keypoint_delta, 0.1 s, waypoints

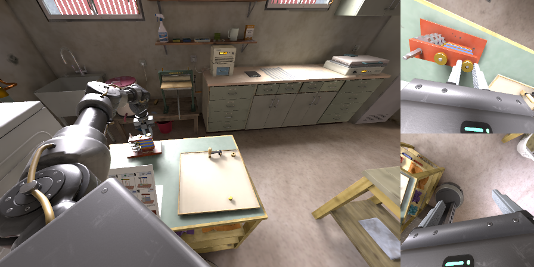R 612 342 -26, 0 100 0, 82 0 -57, 110. L -334 594 665, 0 100 0, 97 0 25, 26. Base. Head 35 41. Camera 1544, 0 66 75, 100 0 0

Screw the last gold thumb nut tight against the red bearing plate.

R500500500 L500500500473500482526500522 B500500499 E498500
